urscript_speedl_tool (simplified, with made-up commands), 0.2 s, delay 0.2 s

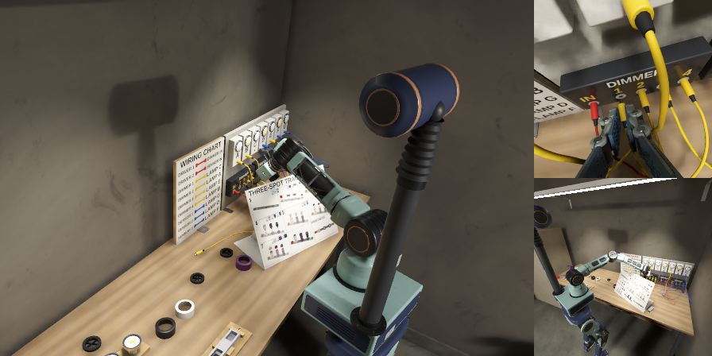R 10 927 1605, -55 78 29, 48 1 88, 10. Base. Camera 1036, 5 48 88, 99 -10 0

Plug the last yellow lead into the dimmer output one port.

speedl(in_tool([-0.004, 0.007, 0.003, 0.00, 0.00, 0.00]), a=5)
rq_move(255)
set_base([0.000, 0.000, 0.00])
